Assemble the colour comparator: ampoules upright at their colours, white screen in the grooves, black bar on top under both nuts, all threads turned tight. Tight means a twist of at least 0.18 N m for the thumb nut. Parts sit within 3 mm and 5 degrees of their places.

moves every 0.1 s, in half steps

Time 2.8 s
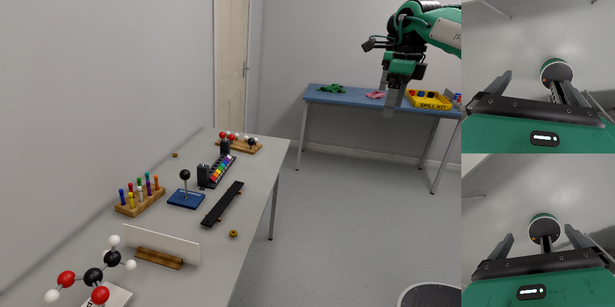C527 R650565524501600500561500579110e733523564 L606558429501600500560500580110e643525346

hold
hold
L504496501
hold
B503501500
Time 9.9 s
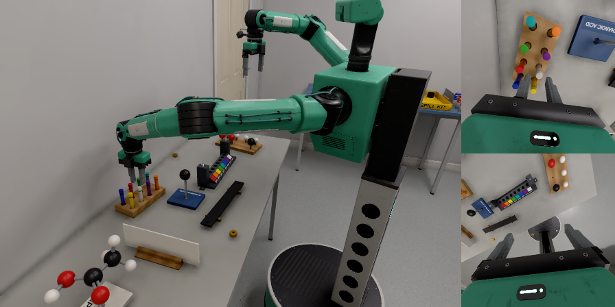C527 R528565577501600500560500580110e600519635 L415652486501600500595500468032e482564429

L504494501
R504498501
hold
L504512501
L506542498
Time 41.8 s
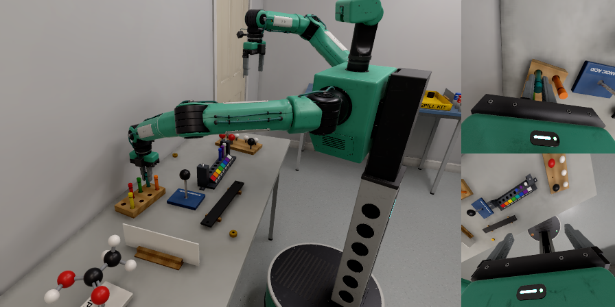C527 R528564577501600500560500580110e600519635 L416665512501600500595499468016e476573450

L503440501e501472497
L505408502e503456490
L510390503e506452485
L529398516e504460488
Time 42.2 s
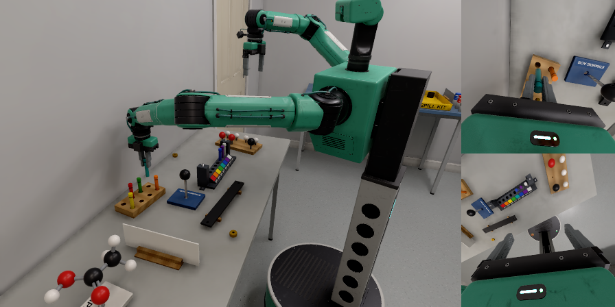C527 R528565577501600500560500580110e600519635 L416649513500600501595500468016e477565446

L550422534e505462496
L574454551498500501500
L592478564
L602490569
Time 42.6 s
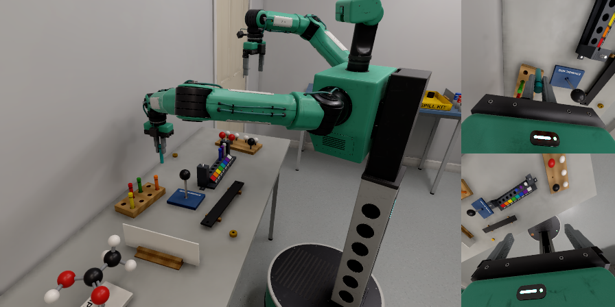C527 R528564577501600500560500580110e600519635 L433638525500600500595500468016e478558445

L602492569e497484528
L602492569e496482537
L602492569e495488542
L602494569e495490548
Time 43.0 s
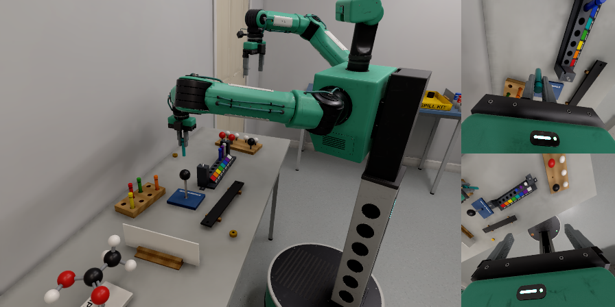C527 R528564577501600500560500580110e600518635 L452637538500600500595500468016e477555452

L600494569e496488556
L600492569e498486562
L602494569
L599498565
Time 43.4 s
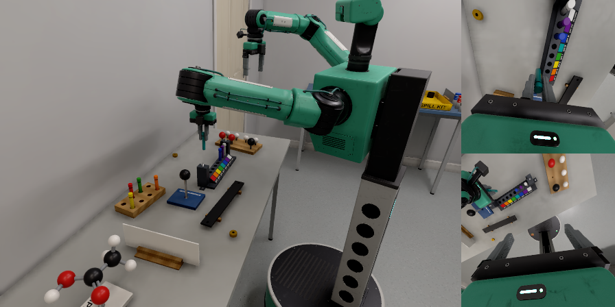C527 R528564577501600500560500580110e600519635 L476636554500600500595499468016e477552464

L591506562
L569532546500500500500e502512567
L543560527e500522551
L520568510
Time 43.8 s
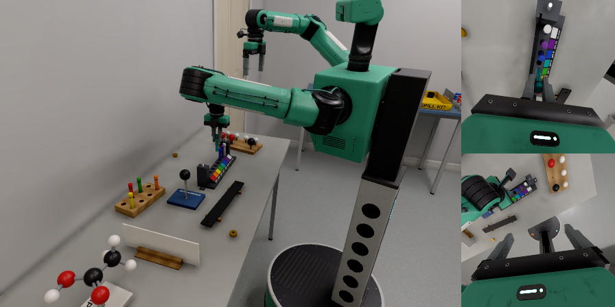C527 R528564577501600499560500580110e600519635 L489645563500600499595499468016e477553477

L507556502
L502530499
L501508497
L502498499
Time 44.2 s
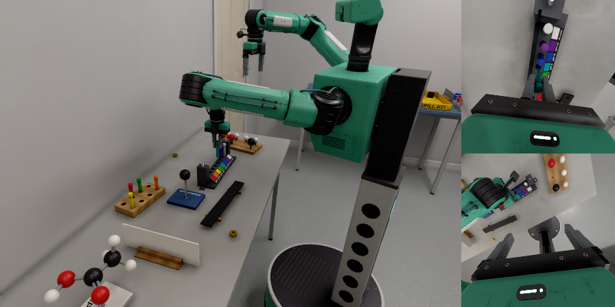C527 R528564577501600500560500580110e600519635 L489651563501600500595499468016e476558479

hold
hold
hold
L501512497
L502526495
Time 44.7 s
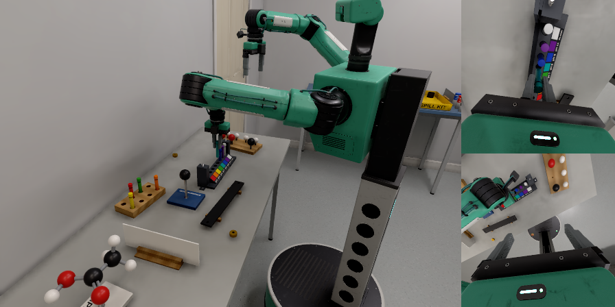C527 R528564577501600500560500580110e600519635 L489651563501600500595499468016e476559479

L503530497
L504526499
L504524499
L502526499e501514515
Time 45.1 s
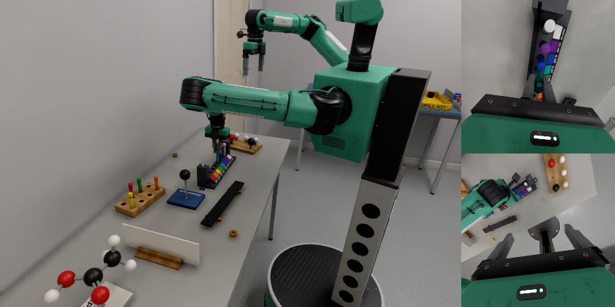C527 R528564577501600500560500580110e600519635 L489658563501600500595499468016e476562480

L502532499e501514516
L502534499
L502520499
hold
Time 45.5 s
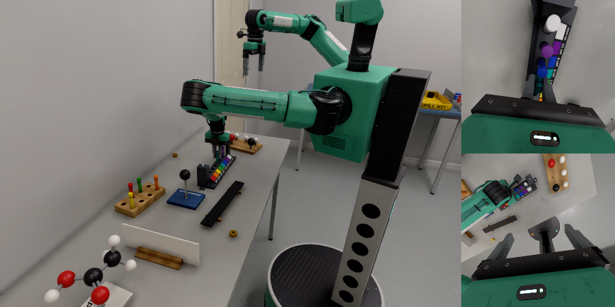C527 R528564577501600499560500580110e600519635 L489664563501600500595499468016e476565482

L502498499
hold
L502498499500500500516
hold
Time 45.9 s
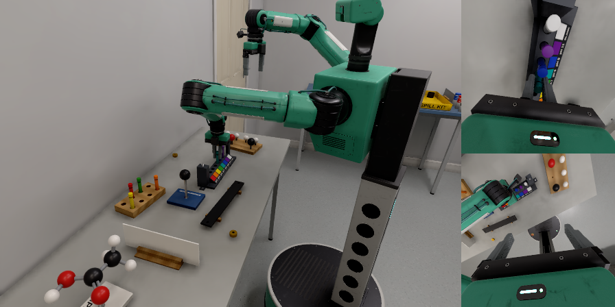C527 R528564577501600500560500580110e600519635 L489664563501600500595499468026e476565482

hold
hold
L502494499
L501468497
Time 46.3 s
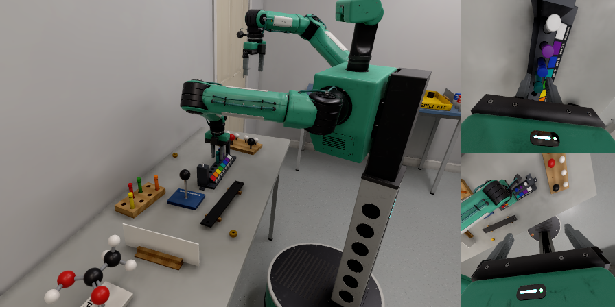C527 R528564577501600500560500580110e600519635 L489664563501600500595499468032e476565481

L496440495
L478430480
L455440462e498472450
L427466443e497484436
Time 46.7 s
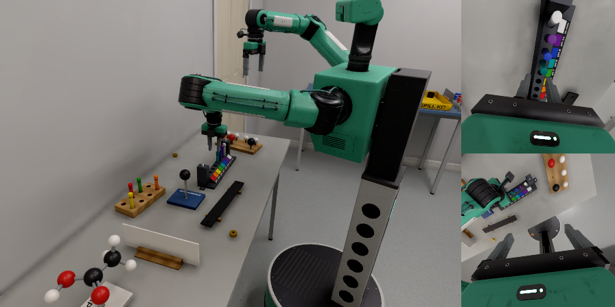C527 R528564577501600499560500580110e600519635 L484652559501600500595499468032e476559473

L405488427e497500425
L398500419e499510424
L399500421e502510432
L399500421e503512442
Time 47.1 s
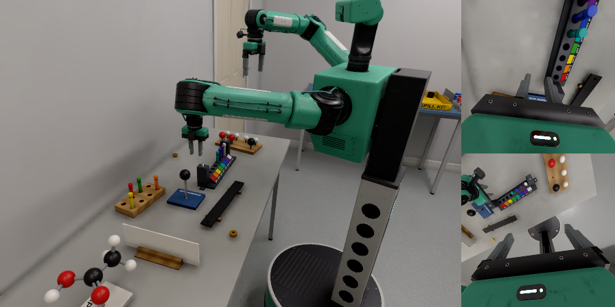C527 R528564577501600500560500580110e600519635 L462651542501600500595499468032e476559457

L401500420e504514450
L401500420e505512458
L401498422
L399498423
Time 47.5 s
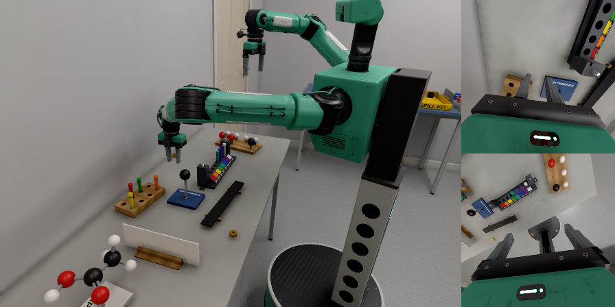C527 R528564577501600500560500580110e600519635 L440651525501600500595499468032e477562446

L399500423e501518485
L402500424e500516494
L407500426e500516500
L422500438e496516512
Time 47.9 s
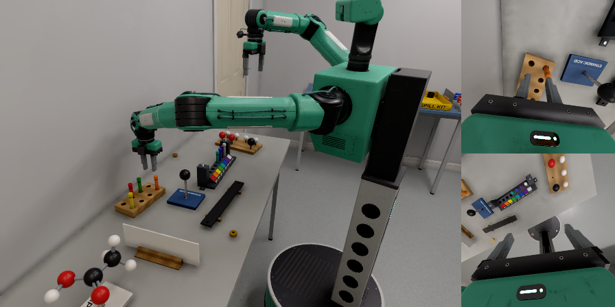C527 R528564577501600500560500580110e600518635 L421652510501600500595499468032e478565443

L445502456
L473500477
hold
hold
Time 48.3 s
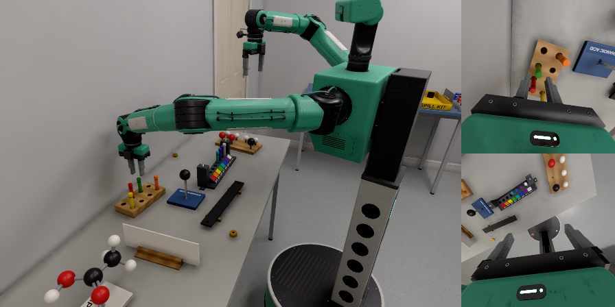C527 R528564577501600500560500580110e600519635 L410652502501600500595499468032e477567443

hold
hold
hold
hold
L503496503
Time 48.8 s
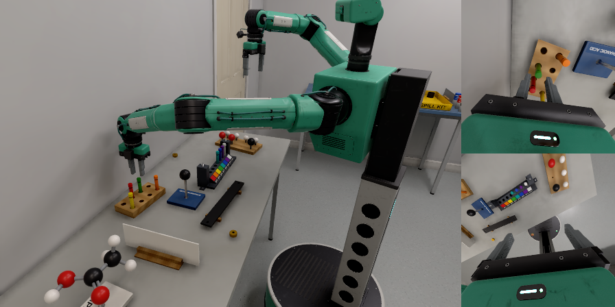C527 R528564577501600500560500580110e600519635 L410652502500600500595500468032e477567443

hold
hold
hold
L503528497
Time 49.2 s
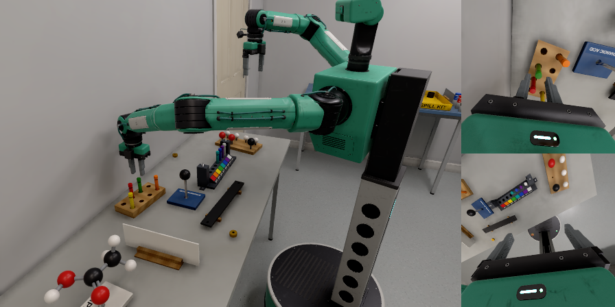C527 R528564577501600500560500580110e600519635 L410653502500600500595500468032e477567444

L505558496502502499500
L505566496
L502550499500500500500
L502526499
